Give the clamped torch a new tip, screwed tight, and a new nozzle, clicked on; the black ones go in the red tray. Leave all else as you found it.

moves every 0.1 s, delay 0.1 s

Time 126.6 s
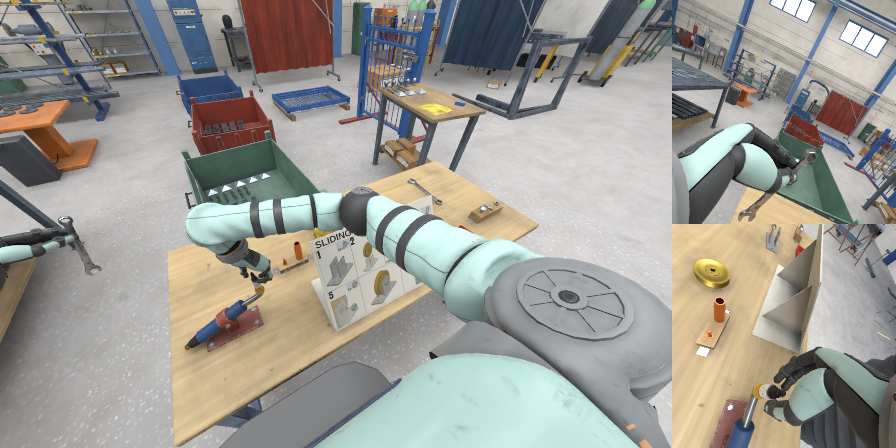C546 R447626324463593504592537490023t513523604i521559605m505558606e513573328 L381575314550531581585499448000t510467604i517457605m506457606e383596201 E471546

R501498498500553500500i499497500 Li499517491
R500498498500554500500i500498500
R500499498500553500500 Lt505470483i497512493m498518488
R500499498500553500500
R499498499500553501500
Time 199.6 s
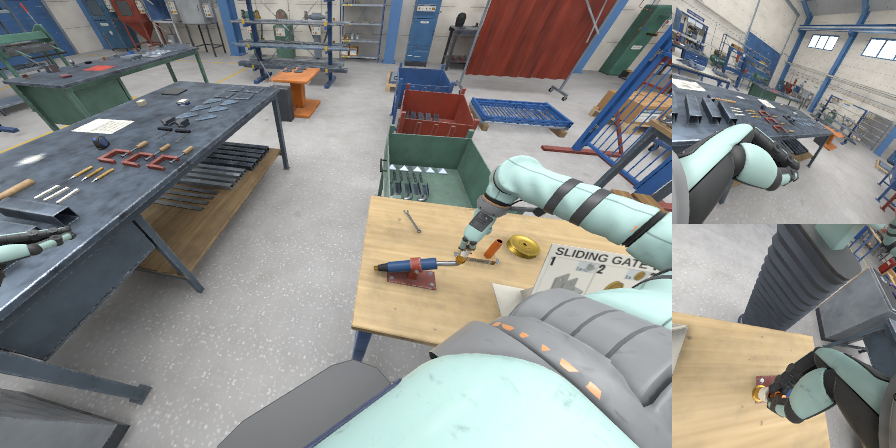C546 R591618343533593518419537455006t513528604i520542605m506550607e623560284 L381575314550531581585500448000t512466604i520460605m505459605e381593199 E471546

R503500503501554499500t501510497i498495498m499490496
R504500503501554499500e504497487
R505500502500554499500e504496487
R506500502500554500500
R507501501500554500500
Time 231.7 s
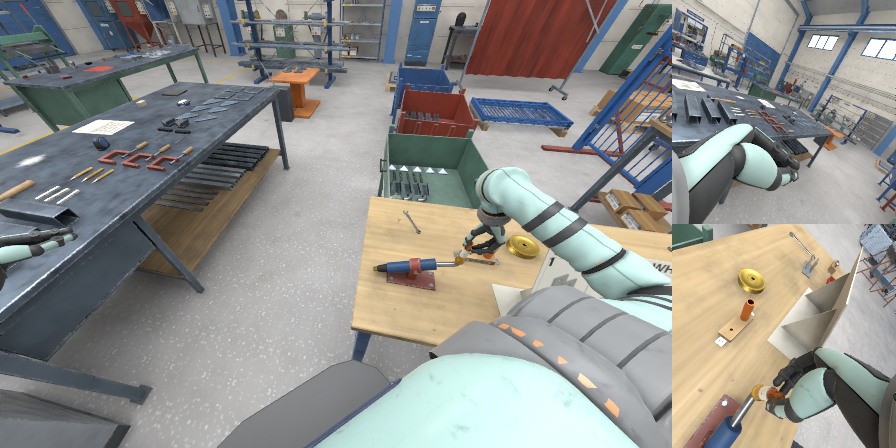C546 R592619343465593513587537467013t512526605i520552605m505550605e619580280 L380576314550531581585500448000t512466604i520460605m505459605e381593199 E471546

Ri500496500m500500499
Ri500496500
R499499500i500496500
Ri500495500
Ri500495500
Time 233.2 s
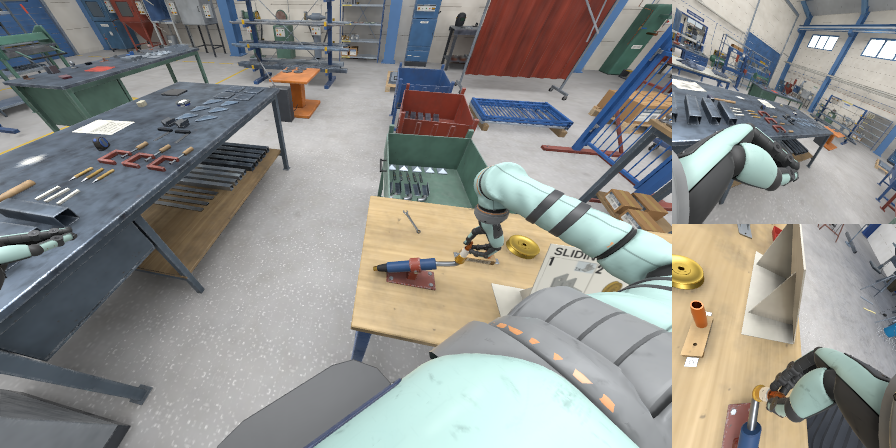C546 R591619343481593532549537421008t512527605i520545605m505550605e621568284 L380575314550531581585500448000t512466604i520460605m505459605e381593199 E471546

R498499500500553501500
R498500501500553501500e501492501
R498500502500554500500
R498500502501554500500
R499500503501553500500e503500492
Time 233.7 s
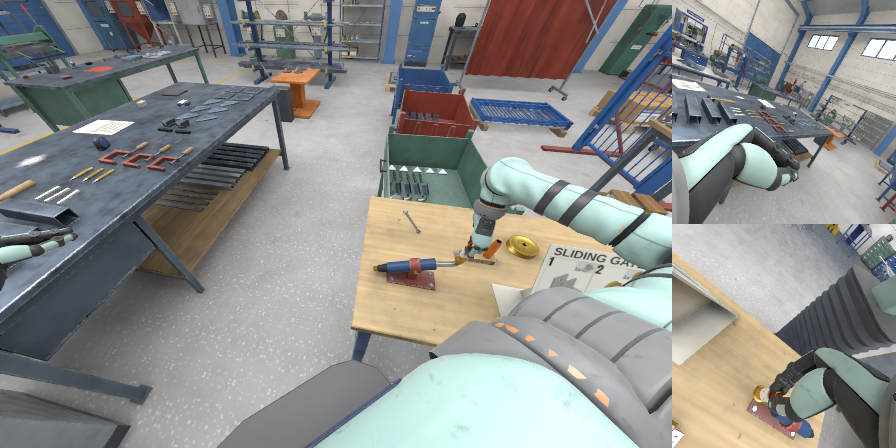C546 R591619343517593533458537417006t512529604i520542604m506552606e622562286 L380576314550531581585500448000t512466604i520460605m505459605e381594199 E471546

R500500503500553500500
R501500504500553499500
R502500504501553499500
R503501503501553500500
R504501503501553500500
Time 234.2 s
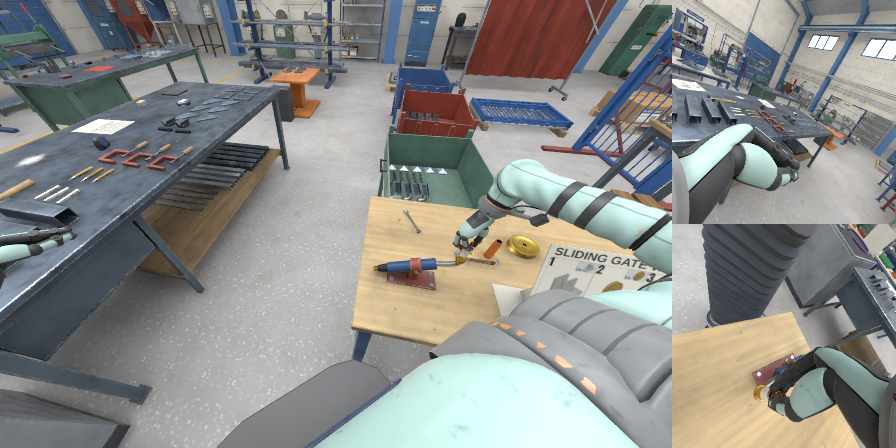C546 R591619343538593502408538493005t512530604i520542604m506553606e624559282 L381575314550531581585500448000t512466604i520460605m505459605e381593199 E471546

R505501503500553499500e503495490
R506501502500553499500
R506501502501553499500
R507501501500553499500e502500491
R507501499500554500500e501506493
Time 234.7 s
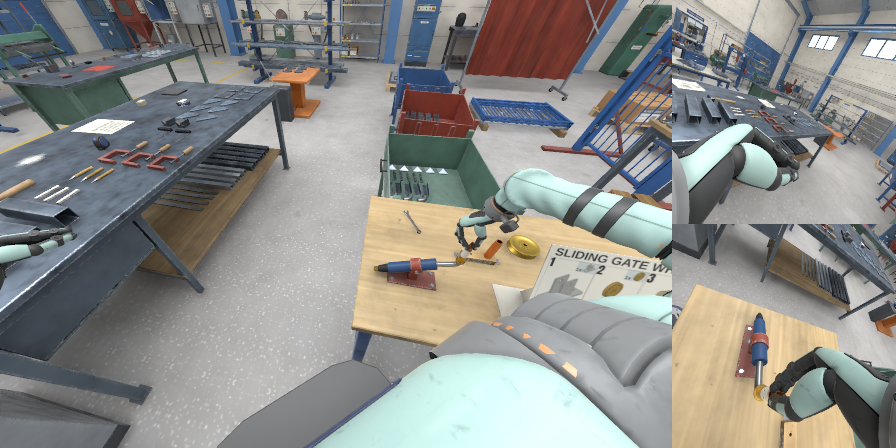C546 R591619344522593469446538575005t513530604i520543604m506553606e626555276 L381576314550531581585499448000t512466604i520460605m505459605e381593199 E471546

R506501499500548499500e501504495
R506501499500536499500e500501499
R505500498500523499500
R504500498500510499500
hold
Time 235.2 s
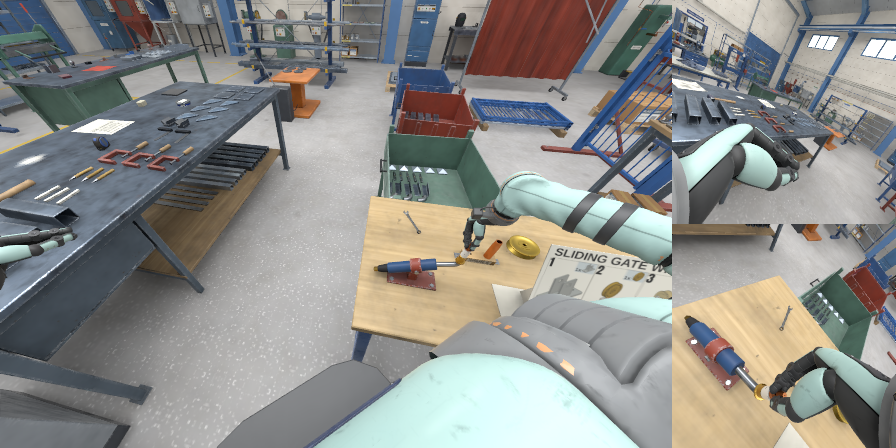C546 R591619344494593463514538592004t510530603i520541604m507554606e626556275 L381576314550531581585500448000t512466604i520460605m505459605e381593199 E471546

hold
R502499499500500500500
hold
hold
hold
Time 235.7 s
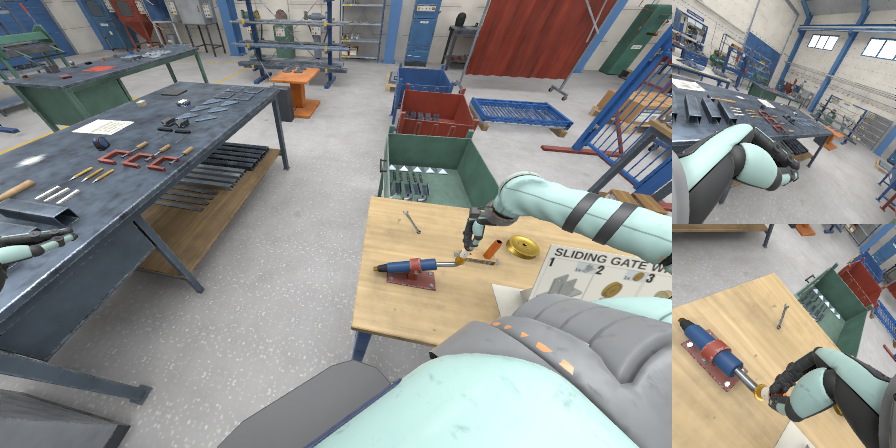C546 R591619344493593463516537592004t512531603i520541604m506553606e626556275 L380576314550531581585500448000t512466604i520460605m505459605e381594199 E471546

hold
Rt501506498i500502500m499493497
Rt501499500i501508501m499498498
Rt501493501i502514502m499502499
Rt500491501i501515502m499503499
Ri500511501m499503500
Ri499504500m500502500
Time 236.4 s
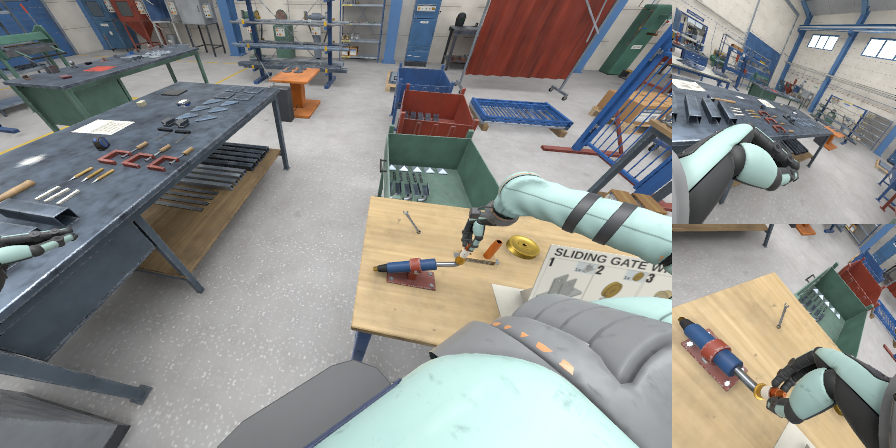C546 R591619344493593463516537591016t513525604i521553605m505555605e625556275 L380576314550531581585500448000t512466604i520460605m505459605e381594199 E471546

Rt500499500
hold
Ri500499500
hold
hold
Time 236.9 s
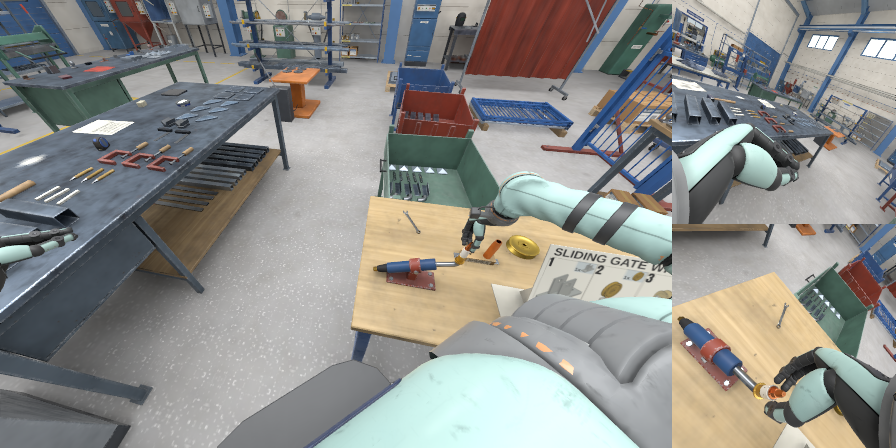C546 R591619344494593463516537591022t513522604i520557605m505557605e625556275 L380576314550531581585500448000t512466604i520460605m505459605e381594199 E471546

R501490499e500504498
R502480499e501504495
R501474498e501498496
R500472498e500499499
R500475499e500503499
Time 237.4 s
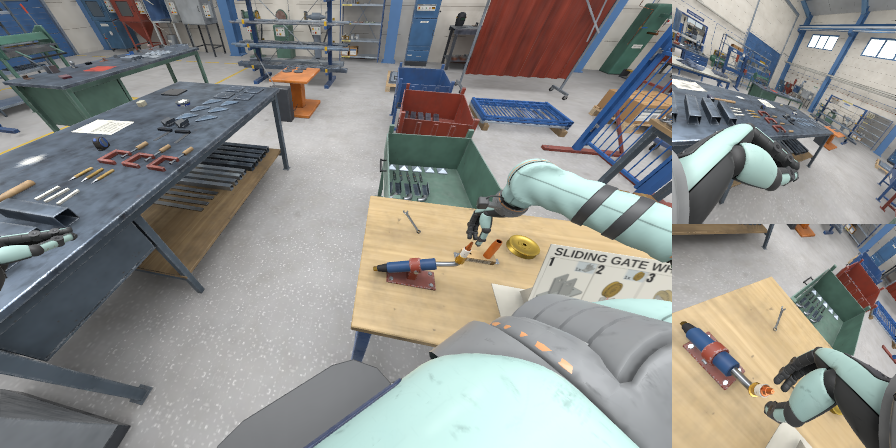C546 R591611344494593463516537592022t513522604i520556605m505557605e625556273 L380576314550531581585500448000t512466604i520460605m505459605e381594199 E471546

R500483499e499503502
R500490500
hold
hold
hold
hold
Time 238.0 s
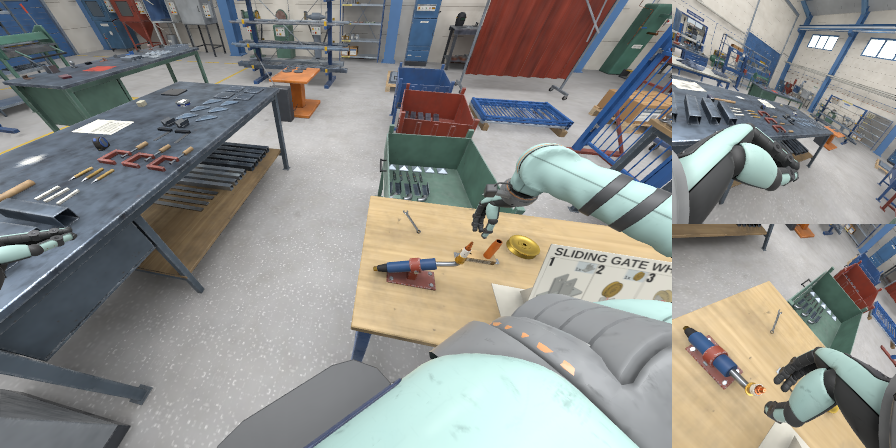C546 R592605344494593463516537591022t513522604i520556605m505557605e626557273 L380575314550531581585500448000t512466604i520460605m505459605e381593199 E471546

Rt500497501i499505501m500497498
Rt500487502i498516502m499486488
Rt500476501i496526500m499480472
Rt500473498i495526497m500484464
Rt500479497i494517496m501494472
Rm501499488
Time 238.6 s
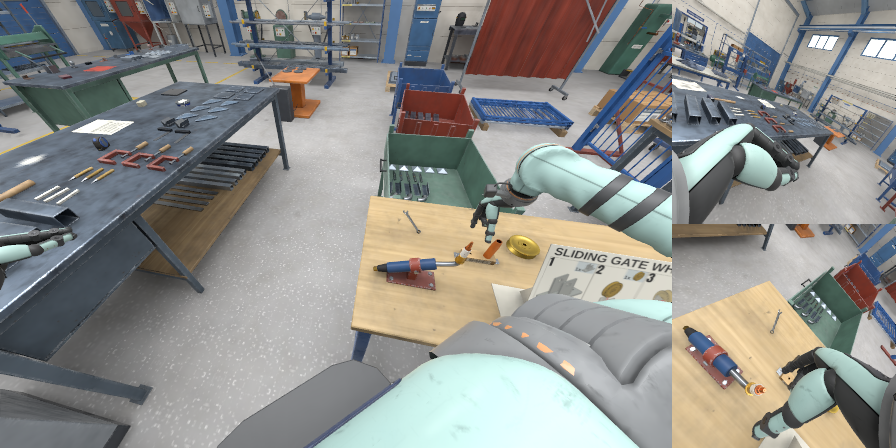C546 R592605344494593463516537591050t512497605i516584605m505536572e626557273 L380575314550531581585500448000t512466604i520460605m505459605e381593199 E471546

Ri498503499m500500496
Rm500500497
hold
hold
R499502505501504500500t500507501i500497501
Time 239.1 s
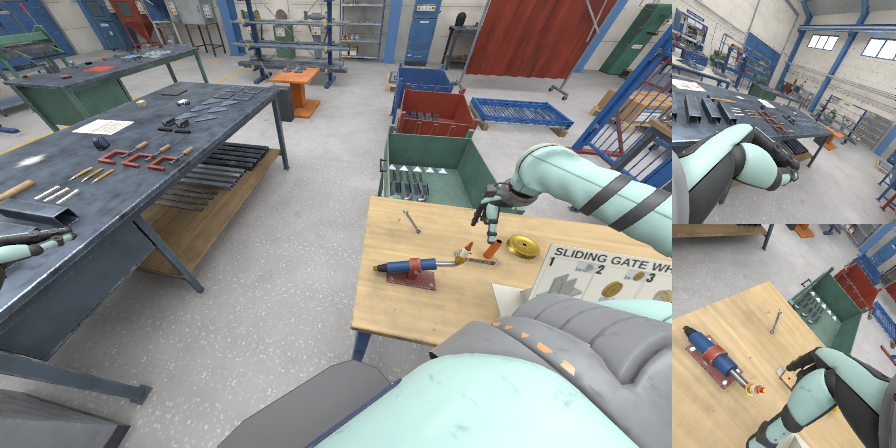C546 R592605344494593463516537591061t512489603i513590604m505536563e626557273 L380575314550531581585500448000t512466604i520460605m505459605e381593199 E471546

R498506513503508499500t500511499i500492502
R498510520505512499500t500514494i500489497
R497513525507516499500t500513487i500488491
R497516531509519499500t500510488i500488486
R496519536510522498500t501511492i500490490e490496530 Le501500500
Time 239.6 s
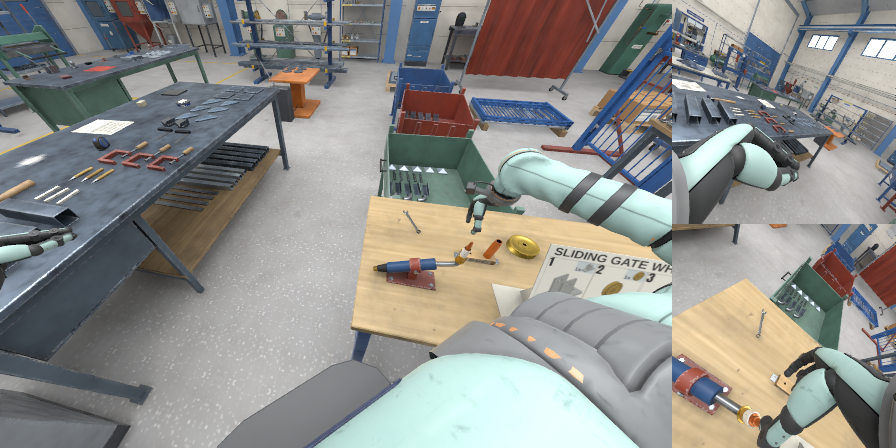C546 R590611354488595473536530589036t512507596i513574599m505536562e624555279 L380575314550531581585500448000t512466604i520460605m505459605e381593199 E471546

R495519538510524498500t502511497i501490495e487495535 Le501500500
R495516540511525499500t501505500i500499500e484499536 Le500499500
R496512541511525499500t500499499i500497499m500500499e483514534 Le500500501
R496508540511524498500t500501499i500497499m500501500e481529531
R495507537510522498500i501494499
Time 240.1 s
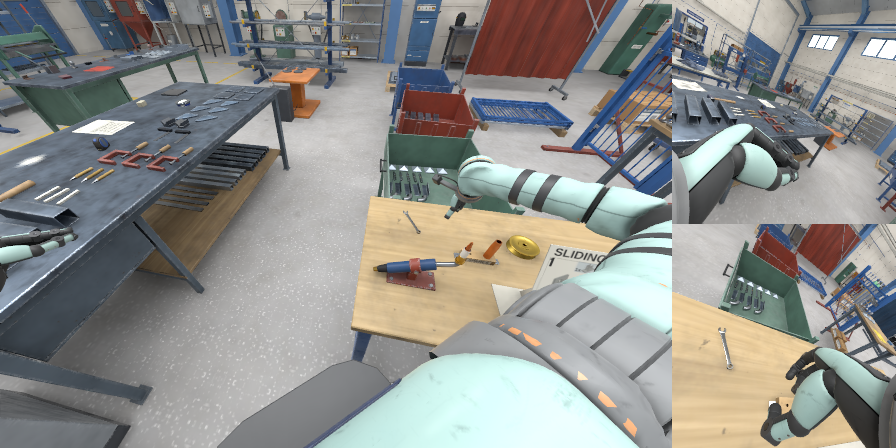C546 R588621377484599497573514567023t513515591i513565592m505536562e617556298 L380576314550531581585500448000t512466604i520460605m505459605e381594199 E471546

R495509534510521498500
R495519530509519498500i500500501
R495531526508516499500t500501500i500498500m500500499
R496539520507513499500t500499500i500499500m500499500
R496544514505511499500t501500500
